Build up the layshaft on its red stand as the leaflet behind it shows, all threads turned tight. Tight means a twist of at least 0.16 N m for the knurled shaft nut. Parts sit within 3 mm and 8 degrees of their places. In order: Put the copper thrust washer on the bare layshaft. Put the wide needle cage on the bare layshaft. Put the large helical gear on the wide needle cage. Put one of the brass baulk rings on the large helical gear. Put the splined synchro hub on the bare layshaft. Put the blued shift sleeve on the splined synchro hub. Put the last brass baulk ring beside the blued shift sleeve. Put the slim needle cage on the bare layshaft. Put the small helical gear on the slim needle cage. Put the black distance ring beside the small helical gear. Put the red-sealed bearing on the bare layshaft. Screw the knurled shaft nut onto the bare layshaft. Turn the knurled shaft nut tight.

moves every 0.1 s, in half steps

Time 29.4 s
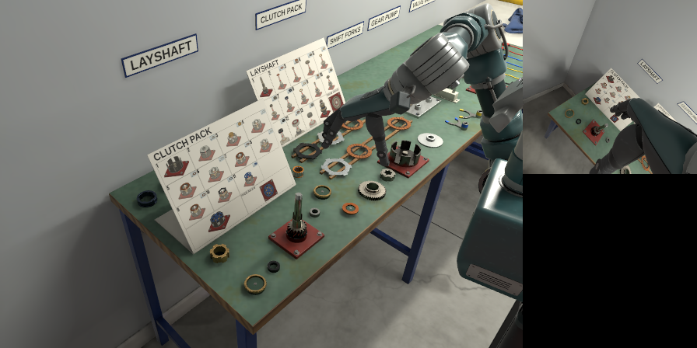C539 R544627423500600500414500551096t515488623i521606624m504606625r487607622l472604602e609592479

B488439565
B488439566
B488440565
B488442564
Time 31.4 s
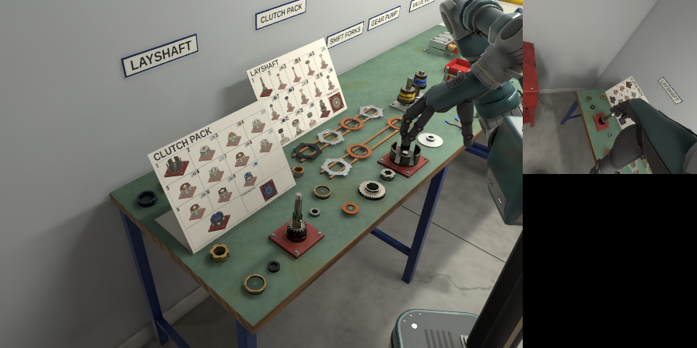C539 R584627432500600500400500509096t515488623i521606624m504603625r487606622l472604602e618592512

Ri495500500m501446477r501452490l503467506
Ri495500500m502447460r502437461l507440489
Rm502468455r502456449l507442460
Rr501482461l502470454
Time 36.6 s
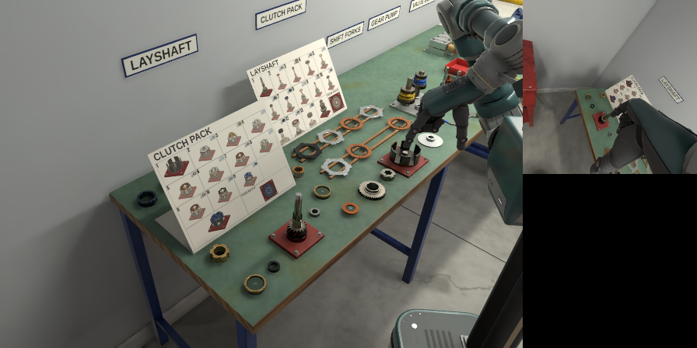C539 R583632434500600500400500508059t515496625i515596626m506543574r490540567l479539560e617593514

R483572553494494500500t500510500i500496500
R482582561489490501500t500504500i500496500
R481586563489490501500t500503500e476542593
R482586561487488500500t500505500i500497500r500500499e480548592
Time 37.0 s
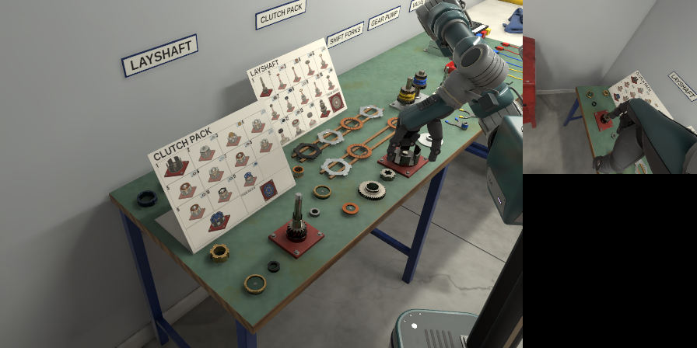C539 R579650448500600493400500502050t515502625i515592626m506543574r490540567l479539560e611600532

R483584560487488500500t500515500i500487501m500500498r500500497l500501498
R483586560487488500500t500502500i500498500m500501500r500500499l501500500
R480586561487488500500t500496500i500503500r500500501
R480586561487488500500i500507499m500500501l500500501
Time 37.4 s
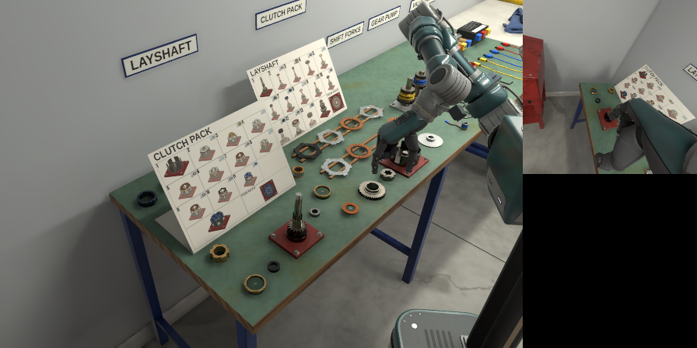C539 R574668461501598483400499492046t515506625i515589626m506544574r490540566l479539559e608614552

R480586561488488498500e509582589
R483586560488488498500e518584586
R481586559488488498500e527588585
R480586561488488498500e535590579
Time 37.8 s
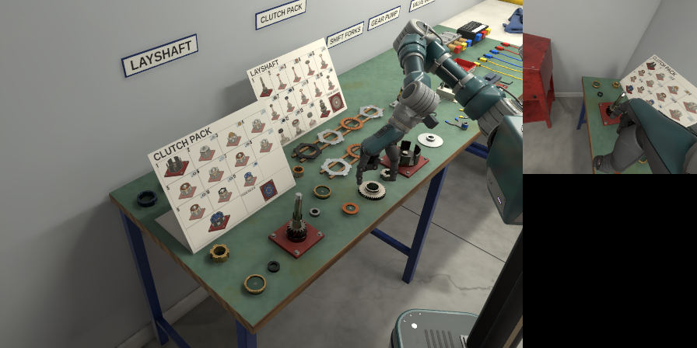C539 R570686474505596474401500483049t515503625i515591625m506543574r490540566l478539560e611631570

R480586561486488498500e545590574
R480586561486488498500e552584565
R480586561488488498500e554576553
R478586560488488498500e555564545
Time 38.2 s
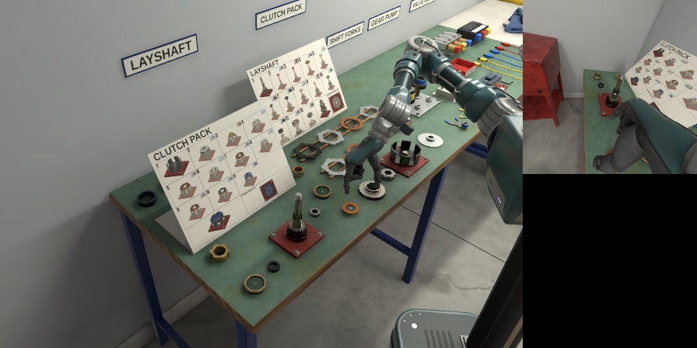C539 R566705487509593465404500474049t515503625i515591625m506543574r490540566l478539560e621649583

R479586558488488498500
R482588555489488496500
R485586546489488496500
R490570530490490497500
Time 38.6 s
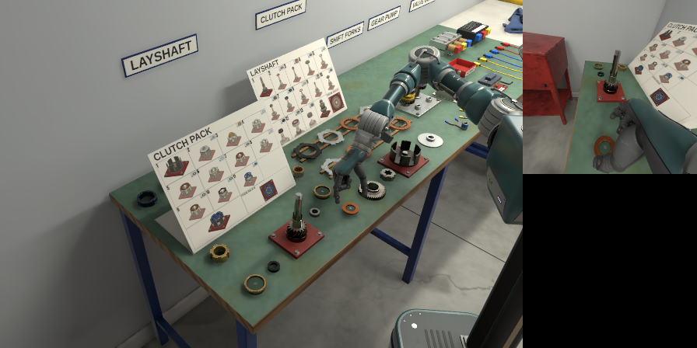C539 R562723498515589458406500465049t515503625i515591625m506543574r490540566l478539560e629659588

R496548513492492498500
R499522502
R501506498
hold
hold
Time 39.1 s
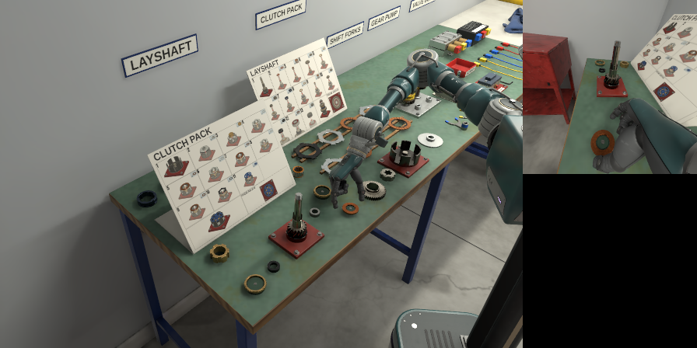C539 R562728499517588456407500463049t515503625i515591625m506543574r490540566l478539560e629662589

hold
hold
R504498495
R504498493
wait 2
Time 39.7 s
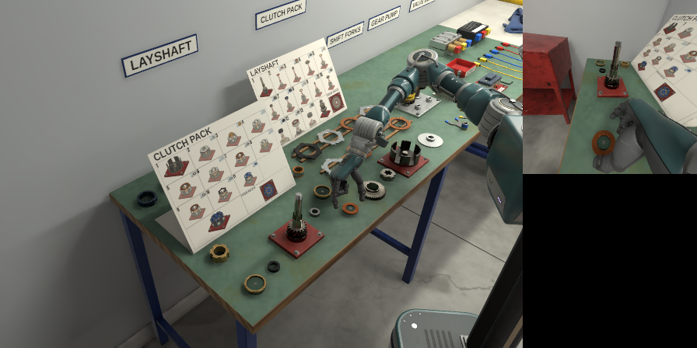C539 R562728498517588456407500463049t515503625i515591625m506543574r490540566l478539560e629662588

hold
R507514498t500504500i500495500
R513530500
R511532499
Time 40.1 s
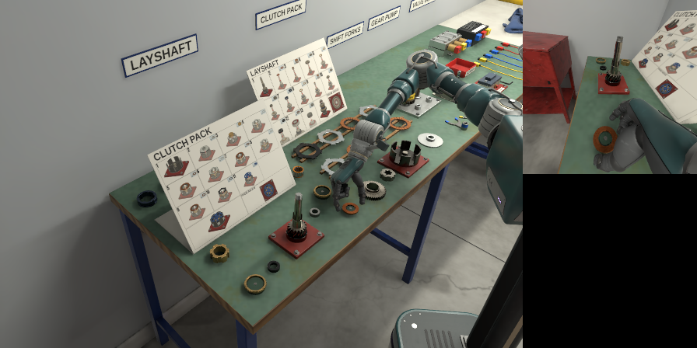C539 R564732499517588456407500463044t515506625i515587625m506543574r490540566l478539560e629663589

R506522500t500504500i500496500e499504497
R503512497e498498499
Rt500503500i500497500
Ri500497500r500500499
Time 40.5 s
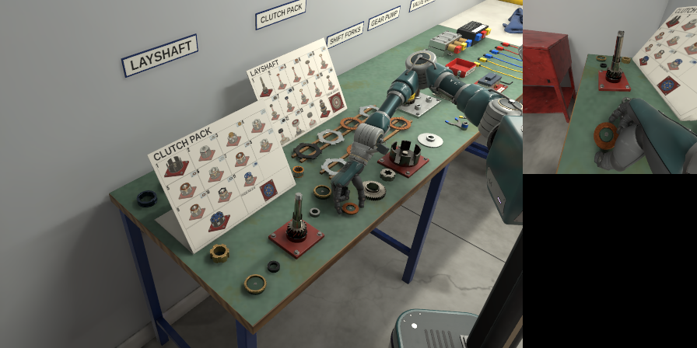C539 R564734499517588456407500463039t515509625i515583625m506543574r490540566l478539560e629664588

Rt500508500i500491500m500500498r500501498l501500498
Rt500511499i501489499m500500497r500500497l501500497
Rt500516498i501484498m500500497r500500497
Rt500517497i501485497m500500497r500500497l501500497
Rt501515498m500500497r500500497
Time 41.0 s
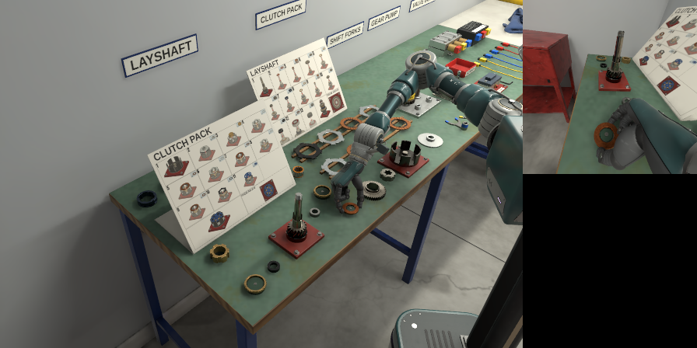C539 R564734499517588456407500463028t515516624i515576625m506543571r490540563l479539556e629664588

R501496498t501517497i502482496m500500497r500500497l500500498
R501482498m500500497r500500497l500500498
R499462496499502502500i502483497m500500497l500500498
R493436489499506502500m500500497r500501497l500501498
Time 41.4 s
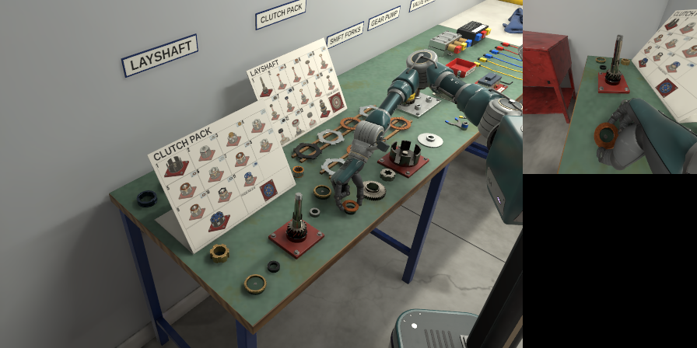C539 R563730498517588456407499463028t515516624i515575625m506544567r490540559l479540554e630663589

R482414484500512500500
R472404476500520500500m500501498l500501498e486462491
R464406469500526500500
R457410465500528500500m500501498r500501499l500501499
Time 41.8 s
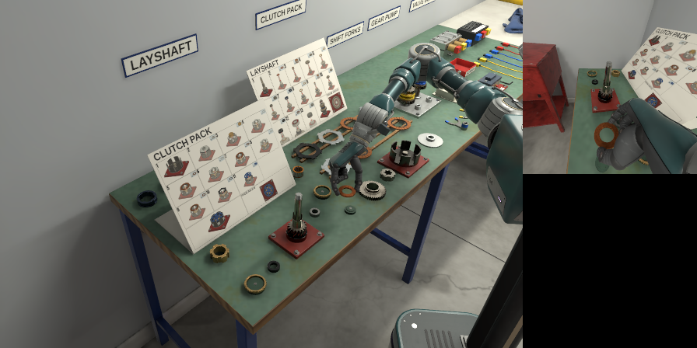C539 R557711494510588454403499476028t515517624i515576625m506544564r490541557l478541552e627656587

R454414462500528500500
R448420458500528500500
R442428454500530500500r499501499e443452454
R433442449500530500500
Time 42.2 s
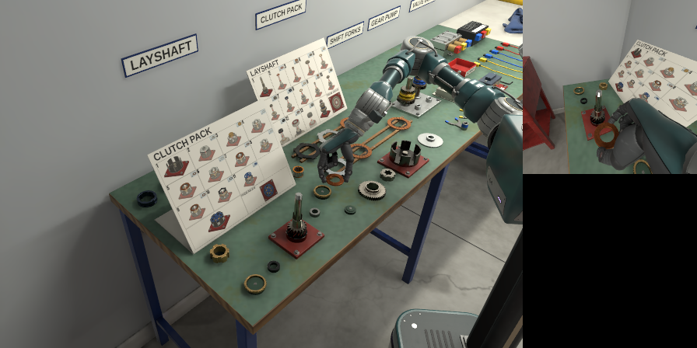C539 R545694486501588453400499497029t515517624i515576625m506545563r490542556l478541551e616647579

R426458444500528500500
R421480440500528500500
R424498442500528500500
R442506454499524502500
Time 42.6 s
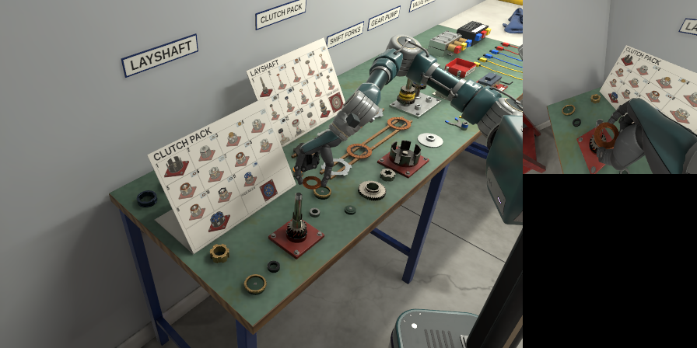C539 R528689474492588454402500518028t515517624i515576625m506545563r490542556l478542551e600641564

R464504469501518503500
R483502486
hold
hold
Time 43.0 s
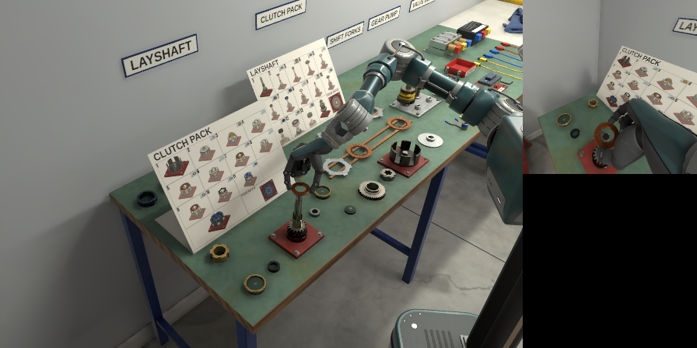C539 R523690471487588455403499525028t515517624i515576625m506545563r490542556l478542551e596641558

hold
R499514497
R497528497498500499500
R497544497
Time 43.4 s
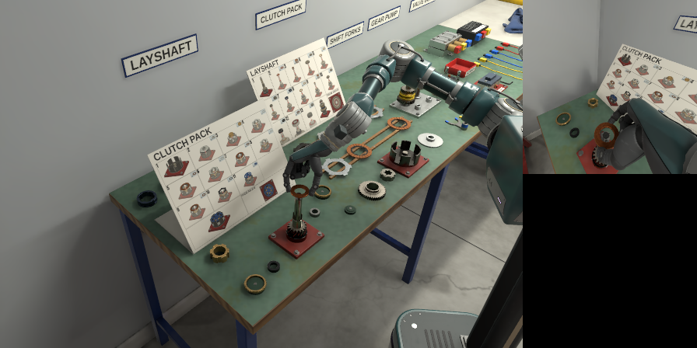C539 R522693471488588454403499525028t515517624i515576625m506545563r490542556l478542551e595643558

R499554497500500500500e492520498
R501566496
R503572497
R503566499
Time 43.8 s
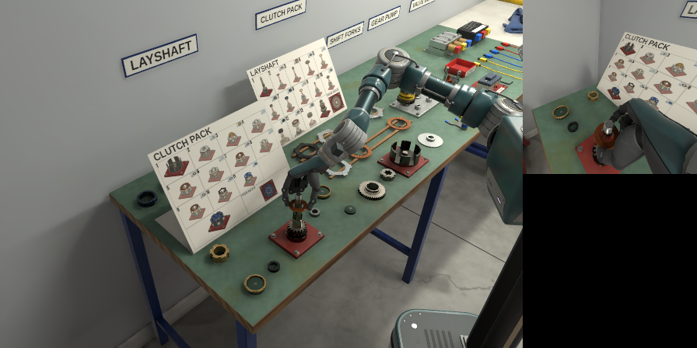C539 R522707470488588454403500525028t515517624i515576625m506545563r490542556l478542551e593649557

R503552499
R503536497
R503528497
R503530499
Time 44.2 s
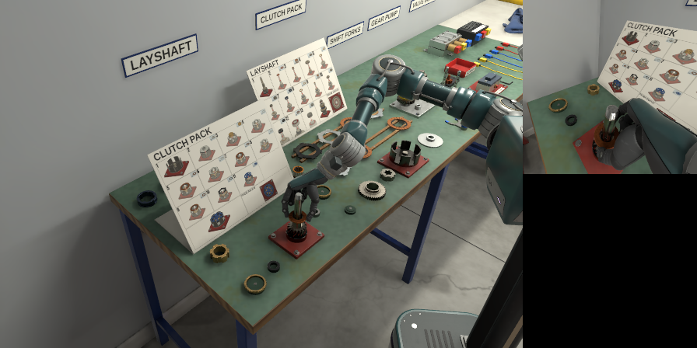C539 R522716470488588454403500525028t515517624i515576625m506545563r490542556l478542551e592654557

R503534499
R503532499
R498522499t502514498r500501500
R501512496t502508499i500494499
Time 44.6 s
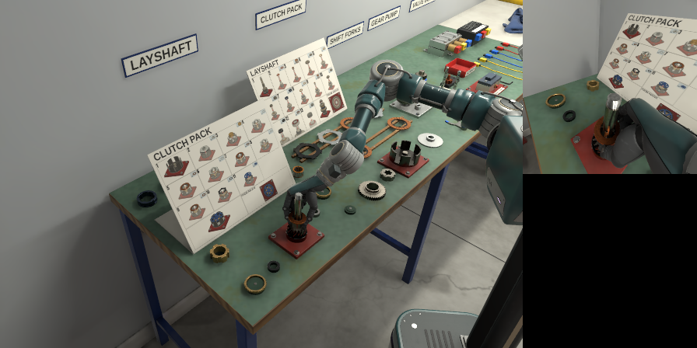C539 R522721471488588454403499525014t516526623i516565624m506545563r490542556l478542551e591658557

R503510497t501508499i500492499
Rt501509499i501490498
Rt501510498i501489497
Rt501508499i501492498
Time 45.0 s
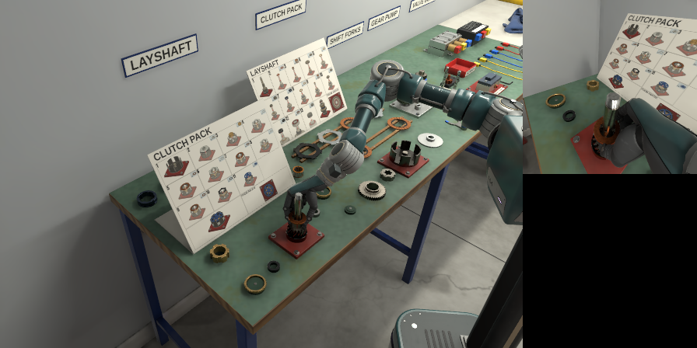C539 R522721471487588454403499525013t516527623i516565624m506545563r490543556l478542551e591658557

R501508496t500502499i500497499
Rt500499500i500501500
R501506496t500499500i500502500
R503504497t500498500i500503500
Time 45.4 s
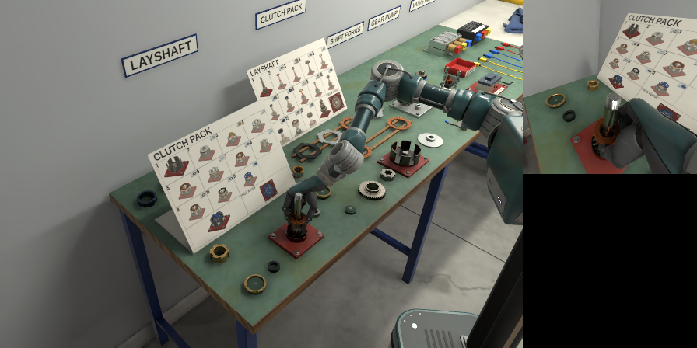C539 R522721471488588454403500525015t516526623i516566624m506545563r490543556l478542551e591658557

Rt500497501i500504501
Rt500493501i500509501m500500502r500499501l500499501
Rt499483502i499518502m500499506r500500503l500499504
Rt498477501i499524501m500498507r500499504l500499503
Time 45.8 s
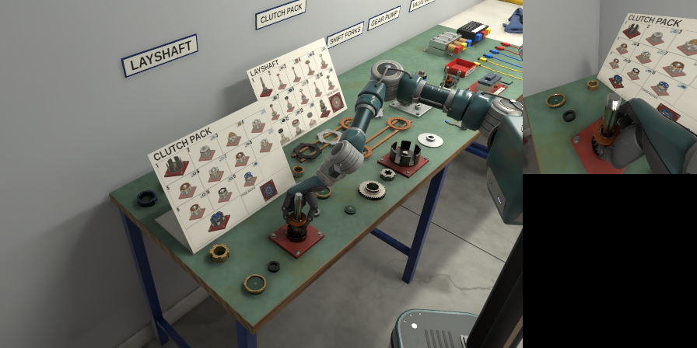C539 R522721470488588454403499525024t517520624i516573625m506544565r490542557l478541552e591658557

Rt498482500i499520500m500499507r500499503l501499505
R503496497t499495500i500505500m500500506r500497504l501499504
Rt500503500i500497500r500498506l501499505
Rt500507501i500494501
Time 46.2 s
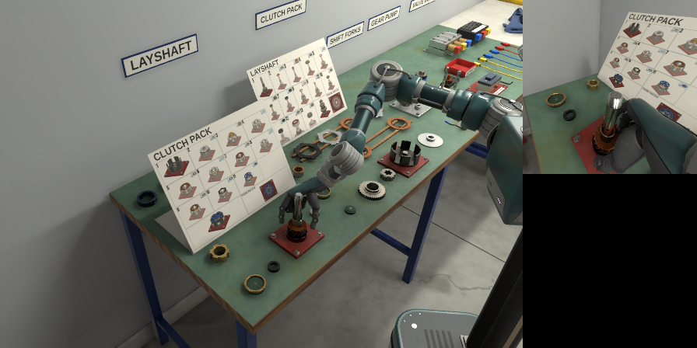C539 R522722470488588454403500525046t515505624i515589625m506543573r490540563l479539558e591658557

Rt500503500i500499500m500500501
R501498498t500504500i500497500
R501496498t500509500i500491500m500500498r500501498l500500498
R503482499t500501500i500499500m500500501r500501500l500500499
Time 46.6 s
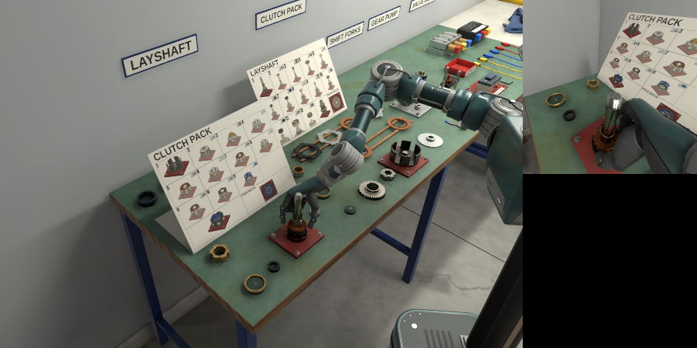C539 R522722470488588454403500525037t515511624i515584626m506543574r490540565l479539559e591658557

R503460497t500497500m500500501l501500500
R503428497500506500500t500494500l500500501e505456497
R503404499501512498500r500500501e508442496
R503390503500520500500e510438495
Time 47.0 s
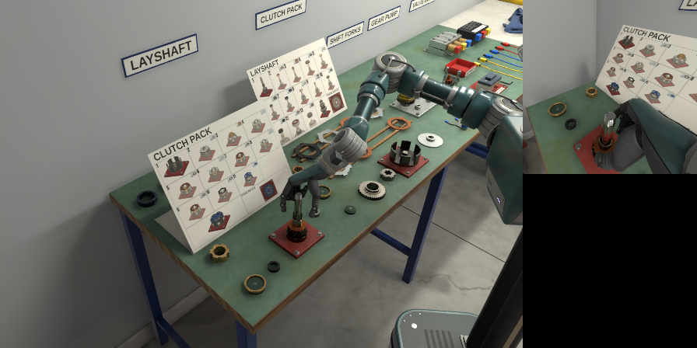C539 R522708471486588455404500530041t515508625i515585626m506543574r490541566l478539560e593649557

R506394515500524500500
R510422547502528501500
R509454581503528499500
R511490600501528498500
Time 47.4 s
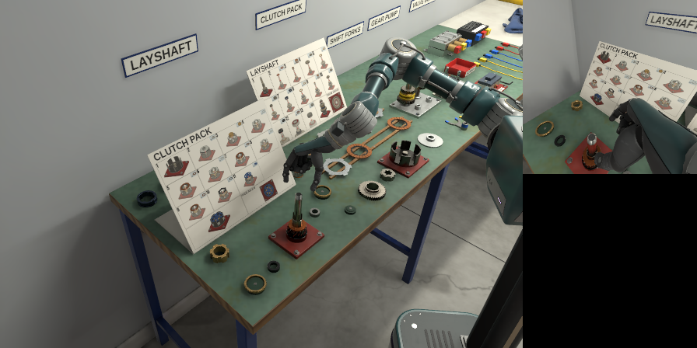C539 R523691480477588459412500547041t515508625i515585626m506543574r490540566l478539560e598641561

R512514605500528500500
R513528603500528500500e544516552
R511532602500528500500e543518548
R511532602500528500500e544520546
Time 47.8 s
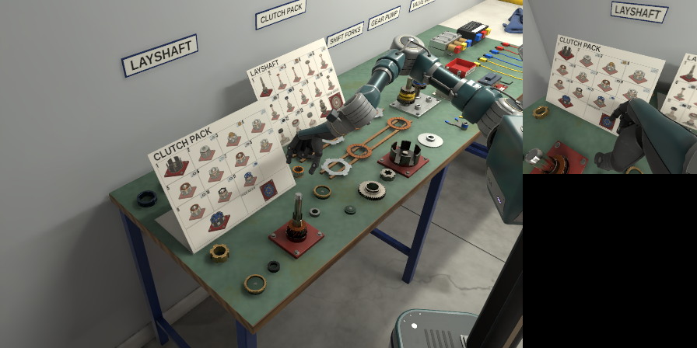C539 R525696504469588464424500565041t515508625i515585626m506543574r490540566l478539560e607644572

R513534603503528499500
R513536603503528499500
R511538600500528500500
R511548596500528500500
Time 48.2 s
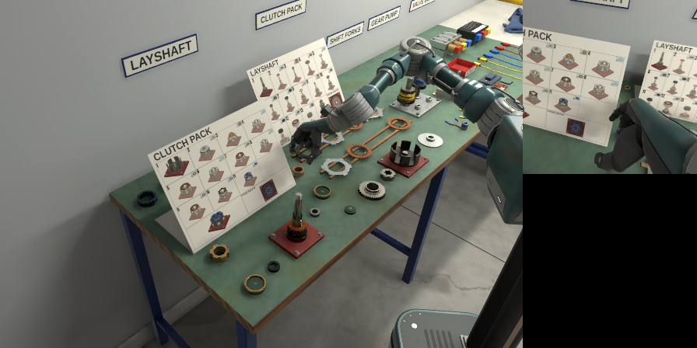C539 R527703526463588471438500579041t515508625i515585626m506543574r490540566l478539560e617649580

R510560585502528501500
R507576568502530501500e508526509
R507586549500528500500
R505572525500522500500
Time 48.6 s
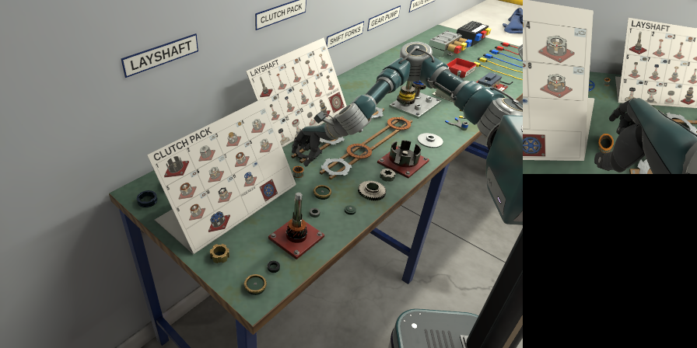C539 R528719542458588479456500590041t515508625i515585626m506543575r490540566l478539560e619655583

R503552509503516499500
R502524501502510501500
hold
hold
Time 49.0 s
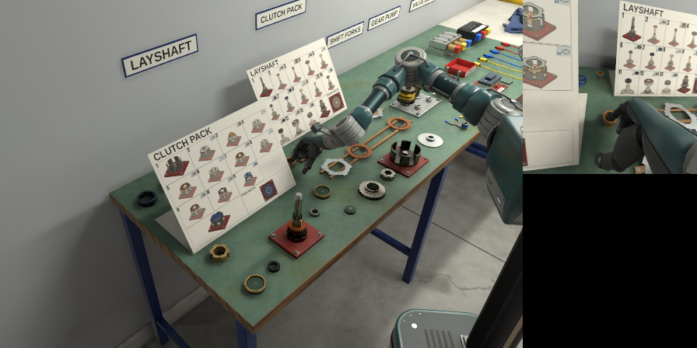C539 R528726544456588483463500593041t515508625i515585626m506543575r490540566l478539560e617658582

hold
hold
R499486502t500502500i500499500
R498470508t500508500i500493500m500500498r500500499l501500499
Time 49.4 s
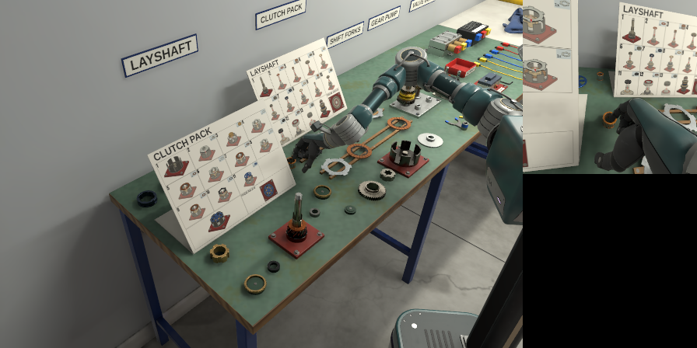C539 R528724544456588483463500593040t515509625i515585626m506543574r490540566l478539560e617658582

R495446515500508500500t500502500i500499500m500500499r500499500l501500500
R492428518501516498500t500508499i500492499m500500498r500500498l501500499
R489418520501524498500t500497500i500503500m500500501r500500501l500500501
R489422522500530500500i500503500
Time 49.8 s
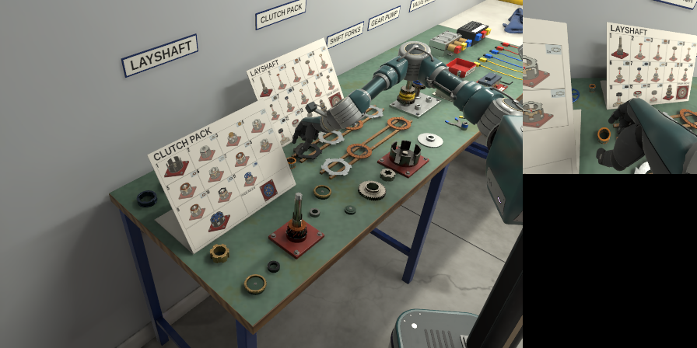C539 R526709549455589489476500597034t515513624i515581625m506543573r490540566l479539559e617653582

R487444527500534500500r500500501e477476480
R486476531500536500500e473484479
R488524523502536501500
R494566511503536499500
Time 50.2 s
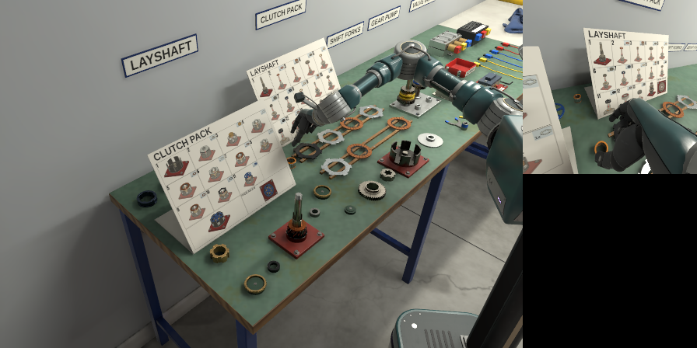C539 R523708555453588501502500600039t515510625i515584626m506543574r490540566l479539560e612650577

R499586502501536498500
R501582498500534500500
R503562497502528501500
R503540497502520501500
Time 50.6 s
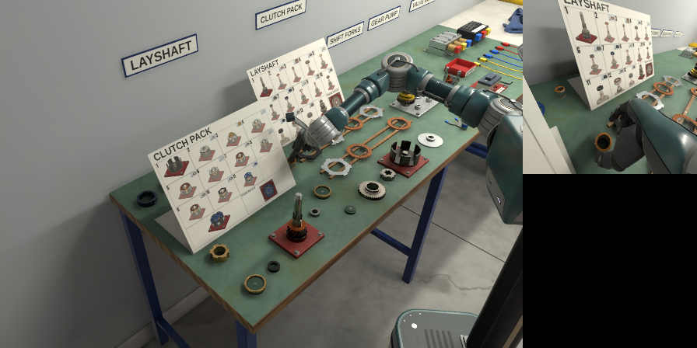C539 R522724556455589512524499597039t515510625i515584626m506543574r490540566l479539560e603657571

R503518497500510500500
hold
hold
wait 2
R500498500
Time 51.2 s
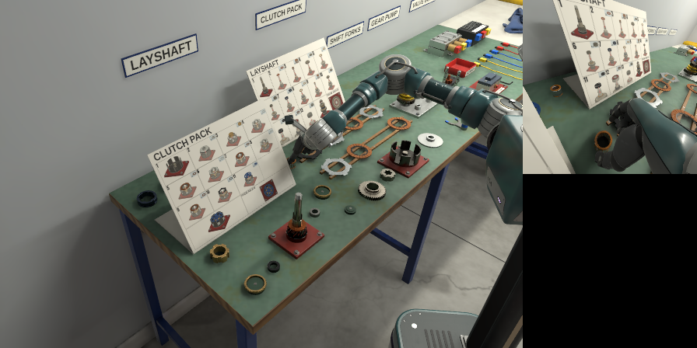C539 R523726556456589513527500596039t515510625i515584626m506543574r490540566l479539560e601659570

hold
hold
hold
R499512496t500506500i500496500
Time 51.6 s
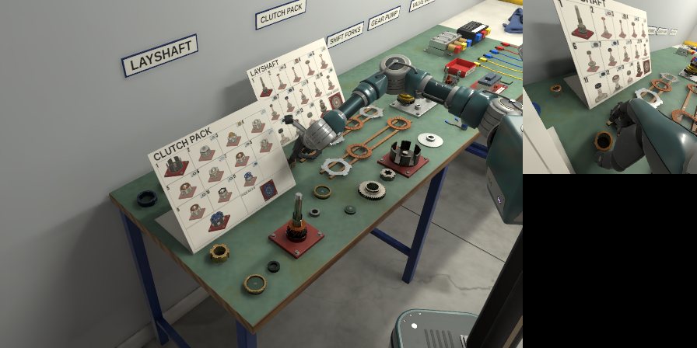C539 R522726556456589513527500596039t515510625i515584626m506543574r490540566l479539560e602659570

R498528493501502503500
R498532493i500495500
R499524496t500504500i500495500
Rr500500499l500500499
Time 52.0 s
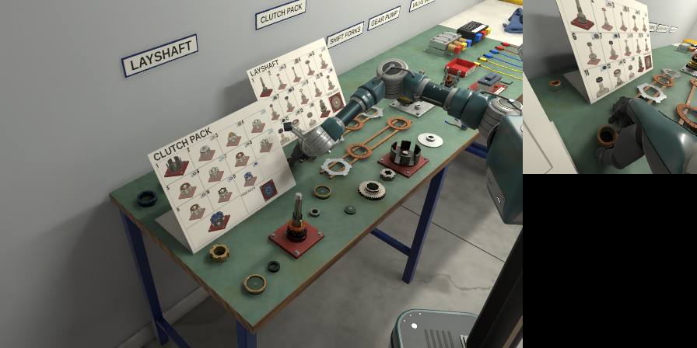C539 R522732555455588514528499596029t515516625i515578626m506543574r490540566l479539560e600662568

R503502497t500500499i500498500r500500499
Rt500502500i500496500
Rt501500500i500499500r500500501
Rt500502500i500497500r500500501
Rt500505500i500494500
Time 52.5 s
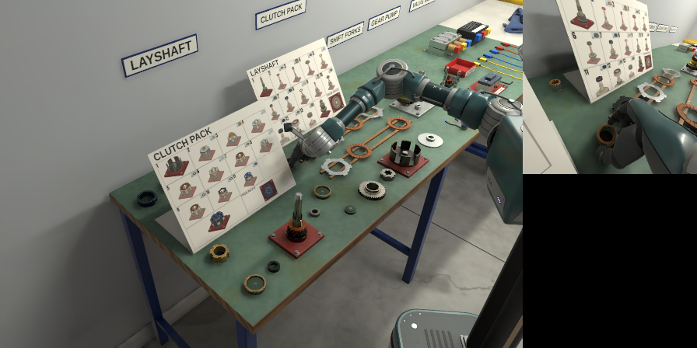C539 R522732555455588513528499596026t515518624i515574626m506543574r490540566l478539559e600662568

hold
R503498499t500504500i500494500
Rt500500499i500498500
Rt500505499i500493498m500500499r500500499
